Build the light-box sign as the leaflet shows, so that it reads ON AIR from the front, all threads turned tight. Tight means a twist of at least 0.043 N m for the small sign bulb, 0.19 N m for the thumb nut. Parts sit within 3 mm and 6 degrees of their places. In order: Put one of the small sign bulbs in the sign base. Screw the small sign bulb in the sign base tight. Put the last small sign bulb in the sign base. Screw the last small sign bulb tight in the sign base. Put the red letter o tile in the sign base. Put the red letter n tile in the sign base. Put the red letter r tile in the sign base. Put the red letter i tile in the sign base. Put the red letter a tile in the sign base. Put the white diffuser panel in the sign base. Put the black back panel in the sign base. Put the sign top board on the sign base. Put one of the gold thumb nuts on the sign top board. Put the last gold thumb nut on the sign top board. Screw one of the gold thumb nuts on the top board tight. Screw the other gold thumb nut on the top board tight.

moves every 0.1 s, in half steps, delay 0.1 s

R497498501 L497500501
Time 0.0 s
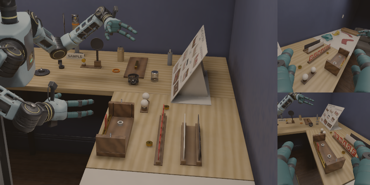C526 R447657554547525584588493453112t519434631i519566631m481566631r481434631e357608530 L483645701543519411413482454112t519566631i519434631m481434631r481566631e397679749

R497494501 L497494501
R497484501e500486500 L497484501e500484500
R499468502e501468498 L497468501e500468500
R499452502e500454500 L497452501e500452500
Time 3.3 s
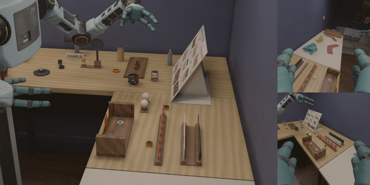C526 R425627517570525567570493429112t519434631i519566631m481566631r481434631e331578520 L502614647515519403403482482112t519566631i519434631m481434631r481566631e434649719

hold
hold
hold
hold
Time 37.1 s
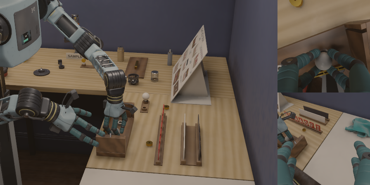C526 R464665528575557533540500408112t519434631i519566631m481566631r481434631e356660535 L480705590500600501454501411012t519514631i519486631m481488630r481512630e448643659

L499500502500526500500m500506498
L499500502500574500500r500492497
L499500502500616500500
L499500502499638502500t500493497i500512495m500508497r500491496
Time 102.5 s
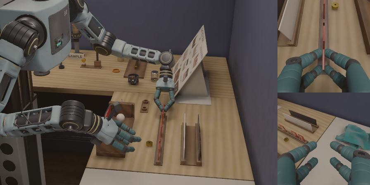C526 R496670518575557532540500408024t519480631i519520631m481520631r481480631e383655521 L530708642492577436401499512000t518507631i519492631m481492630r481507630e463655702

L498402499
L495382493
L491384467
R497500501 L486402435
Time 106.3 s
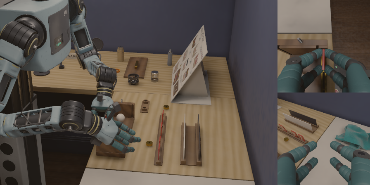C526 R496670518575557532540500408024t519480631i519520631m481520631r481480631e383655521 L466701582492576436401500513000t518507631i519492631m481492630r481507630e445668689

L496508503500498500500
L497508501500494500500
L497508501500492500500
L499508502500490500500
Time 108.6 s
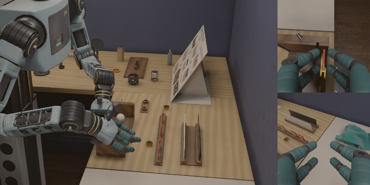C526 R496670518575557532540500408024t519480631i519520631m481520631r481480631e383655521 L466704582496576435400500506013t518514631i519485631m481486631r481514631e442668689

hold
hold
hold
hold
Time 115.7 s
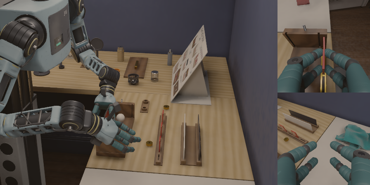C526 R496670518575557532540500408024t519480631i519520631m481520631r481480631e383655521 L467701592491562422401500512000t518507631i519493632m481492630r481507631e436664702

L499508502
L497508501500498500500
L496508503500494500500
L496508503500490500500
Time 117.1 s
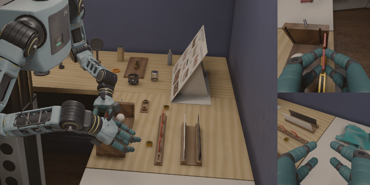C526 R496670518575557532540500408024t519480631i519520631m481520631r481480631e383655521 L467704592495562422400500506000t518508631i519492632m481491631r481508631e433665702

Lt500505500i500495500m500495500r500505500
Lt500506499i500493499m500493500r500507500
Li500495499m500496500r500504500
Lt500502500i500498499m500499500
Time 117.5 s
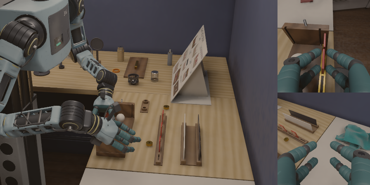C526 R496670518575557532540500408024t519480631i519520631m481520631r481480631e383655521 L467704592495562422400500506011t518514631i519486632m481485631r481513631e433665702

hold
hold
hold
hold
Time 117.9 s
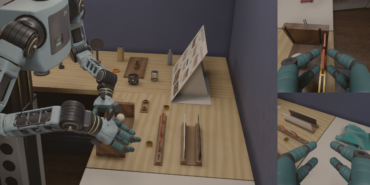C526 R496670518575557532540500408024t519480631i519520631m481520631r481480631e383655521 L467704592495562422400500506013t518515631i519485631m481485631r481514631e433665702

hold
hold
hold
L499472502
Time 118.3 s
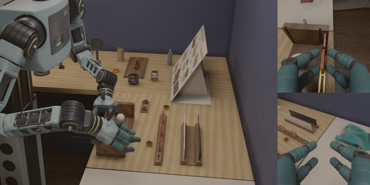C526 R496670518575557532540500408024t519480631i519520631m481520631r481480631e383655521 L467704592495562422400500506013t518515631i519486631m481485631r481514631e433665702

L501442503i500499500m500499500r500501500
L514410503
L533398507
L568414513500502500500
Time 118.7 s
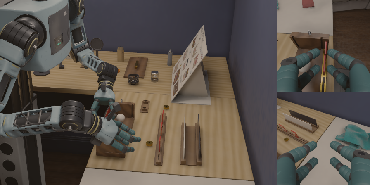C526 R496670518575557532540500408024t519480631i519520631m481520631r481480631e383655521 L469694592495562422400500506014t518515631i519485631m481485631r481514631e434664702

L599446519500504500500
L623474523503504499500
L632488526503504499500
L635494525
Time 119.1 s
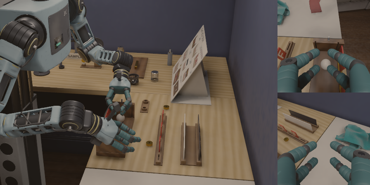C526 R496670518575557532540500408024t519480631i519520631m481520631r481480631e383655521 L486685595494563423400500508014t518515631i519485631m481485631r481515631e445663701

L635496525500504500500
L633498524
L630502525501502498500
L622520524503502499500
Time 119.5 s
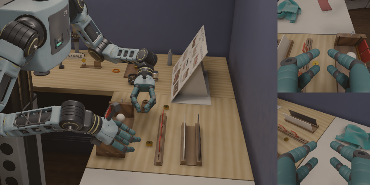C526 R496670518575557532540500408024t519480631i519520631m481520631r481480631e383655521 L509685600491563423401499510014t518515631i519485631m481485631r481515631e459660697

L603540521
L566558514
L530562508501500498500
L507548504
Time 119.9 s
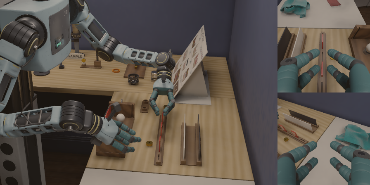C526 R496670518575558532540500408024t519480631i519520631m481520631r481480631e383655521 L526691603490564424401499512014t518515631i519485631m481485631r481515631e468657690

L498524503
L496508503
hold
hold
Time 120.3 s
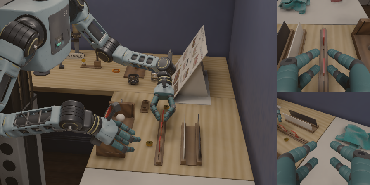C526 R496670518575557532540500408024t519480631i519520631m481520631r481480631e383655521 L526696603491564424401500512014t518515631i519485631m481485631r481515631e468658688

hold
L499514502
L499528502
L497542501
L497546501
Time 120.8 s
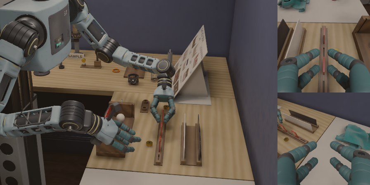C526 R496670518575557532540500408024t519480631i519520631m481520631r481480631e383655521 L526699603491564424401499512014t518515631i519485631m481485631r481515631e468658688

L497546501
L499542502t500494500i500505500m500504500r500496500
L499530502
L499518502t500494500i500505500m500504500
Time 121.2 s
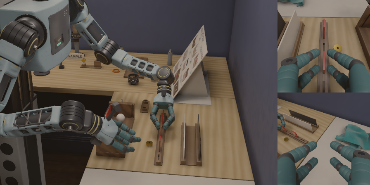C526 R496670518575557532540500408024t519480631i519520631m481520631r481480631e383655521 L526707603491564424401499512009t518512631i519486631m481486631r481513631e467659685

Lt500494500i500505500m500504500r500496500
Lt500495500i500505500m500504500r500496500
Lt500499500i500501500m500504501
Lt500500499i500500499m500504500r500496500
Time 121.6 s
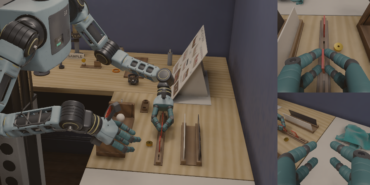C526 R496670518575557532540500408024t519480631i519520631m481520631r481480631e383655521 L526709603491564424401500512001t518507632i519490632m481490631r481509631e467659685

Lt500496498i500505498m500502499r500498499
L497500501t500492497i500510496m500506496r500494497
L497484501t500489496i500515494m500511494r500489495
L497458501i500515493m500512494r500488494
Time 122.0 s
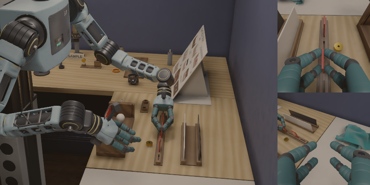C526 R496670518575557532540500408024t519480631i519520631m481520631r481480631e383655521 L526709603491564424401499512000t518506631i519490631m481491631r481508631e467659685

L499424502
L499394502
L483384497i500515494
L456390489
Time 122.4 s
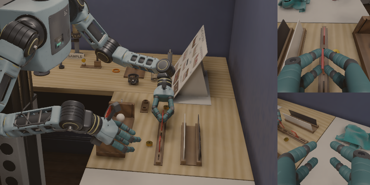C526 R496670518575557532540500408024t519480631i519520631m481520631r481480631e383655521 L526695603491565424401500511000t518505631i519490631m481492630r481507630e468658688

L420416483
L392452481
L373480486
L363494495
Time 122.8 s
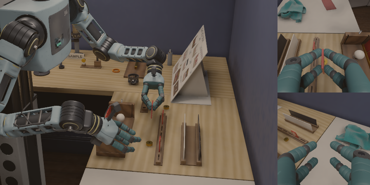C526 R496670518575557533540500408024t519480631i519520631m481520631r481480631e383655521 L513682600492565424401500511000t518506631i519491632m481492630r481507630e464658694

L361498502
L360500509
L360502513497504501500
L360502516
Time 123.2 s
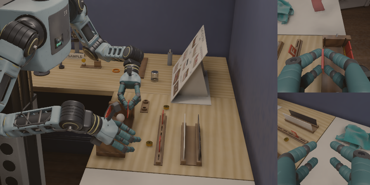C526 R496670518575557533540500408024t519480631i519520631m481520631r481480631e383655521 L489682600492565424401500511000t518506631i519491632m481492630r481507630e452661702

L379524515
L412560510
L446588506
L475594504
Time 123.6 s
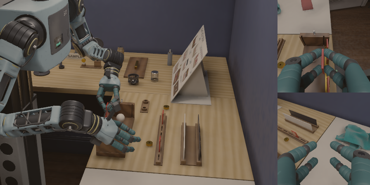C526 R496670518575557532540500408024t519480631i519520631m481520631r481480631e383655521 L470688601491564424401500512000t518506631i519491632m481492630r481507630e439660709

L491574504
L496546503
L499522502
L499510502
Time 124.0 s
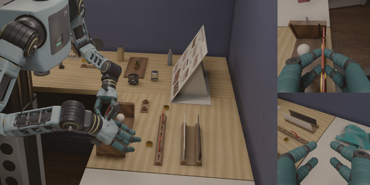C526 R496670518575557532540500408024t519480631i519520631m481520631r481480631e383655521 L468700602490564424401500513000t518506631i519491632m481492630r481507630e435660710

L499504502
hold
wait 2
L498500503498500499500
L496500503497500498500
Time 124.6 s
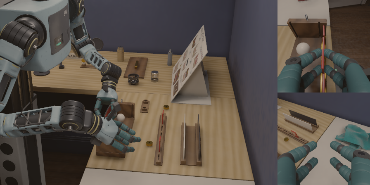C526 R496670518575557532540500408024t519480631i519520631m481520631r481480631e383655521 L469701602490564424401500512000t518506631i519491632m481492630r481507630e435660710

L496502503497500498500
L496506503
L498508503
L499508502
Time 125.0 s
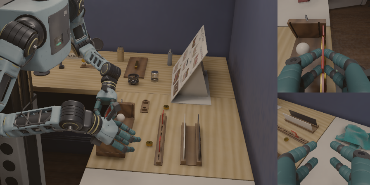C526 R496670518575557532540500408024t519480631i519520631m481520631r481480631e383655521 L468701602491563423401501513000t518506631i519491632m481492630r481507630e435660710

L499508502500498500500
L497508501500496500500
L497508501500492500500
L496508503498490499500i500515493r500490496
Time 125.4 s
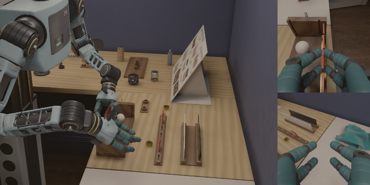C526 R496670518575557532540500408024t519480631i519520631m481520631r481480631e383655521 L468703602492563423401501512000t518506632i519491632m481492630r481507630e434660710

L497506501
L496504503500494500500
hold
hold
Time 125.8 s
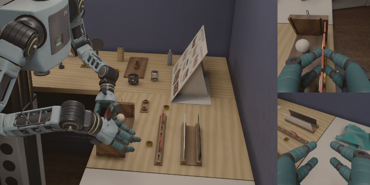C526 R496670518575557532540500408024t519480631i519520631m481520631r481480631e383655521 L468704602495562422400501507000t518506632i519491632m481491631r481506630e432660710

hold
Lt500493497i500511495m500510496r500494497
Lt500498499i500504499m500503499r500498499
Lt500501500i500499500m500499500r500501500
Lt500503500i500497500m500497500r500503500
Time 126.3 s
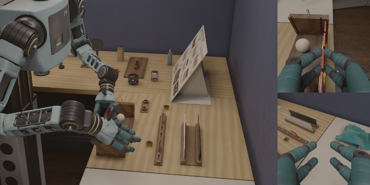C526 R496670518575557532540500408024t519480631i519520631m481520631r481480631e383655521 L468704602496563422400501506000t518507632i519490632m481490631r481507630e431660710

Lt500505500i500495500m500495500r500505500
L500500500t500509499i500494499m500493500r500507500
Lt500506499i500497499m500495500r500505500
Lm500499500
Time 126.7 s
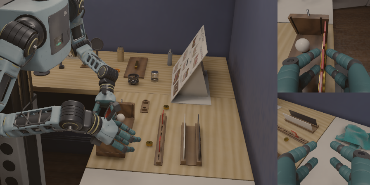C526 R496670518575557532540500408024t519480631i519520631m481520631r481480631e383655521 L468704602496563422400501506012t518514631i519485632m481485631r481512630e431660710

Li500501500m500502500
Lt500499500
hold
Lr500500501
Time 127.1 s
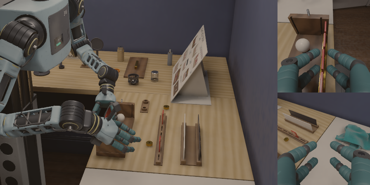C526 R496670518575557532540500408024t519480631i519520631m481520631r481480631e383655521 L468704602496563422400501506013t518515631i519486631m481485631r481514630e432660710

hold
hold
L499474502
L499446502
